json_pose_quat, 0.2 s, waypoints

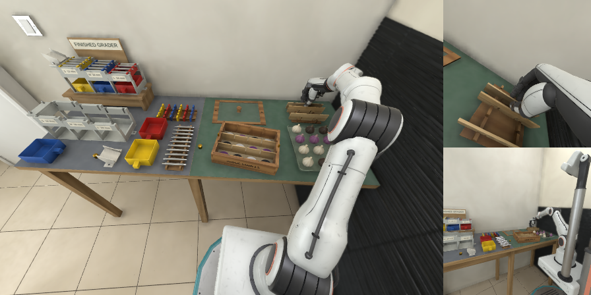R 869 -179 60, 15 0 -99, 99 7 15, 8, tips 21 52 177, 33 81 178, 9 81 178, -14 57 94, -31 56 85. Base. Camera 18 168 614, 63 10 -77, 16 -99 0
{"arm": {"position": [0.869, -0.179, 0.060], "rotation": [0.053, 0.679, 0.731, 0.052], "gripper": 0.008, "thumb": [0.021, 0.052, 0.177], "index": [0.033, 0.081, 0.178], "middle": [0.009, 0.081, 0.178], "ring": [-0.014, 0.057, 0.094], "little": [-0.031, 0.056, 0.085]}, "base": [0.000, 0.000, 0.000]}

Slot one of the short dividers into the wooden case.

{"arm": {"position": [0.870, -0.179, 0.054], "rotation": [0.052, 0.680, 0.730, 0.052], "thumb": [0.021, 0.051, 0.176], "index": [0.034, 0.081, 0.178], "middle": [0.010, 0.081, 0.178], "ring": [-0.015, 0.057, 0.093], "little": [-0.030, 0.056, 0.085]}}
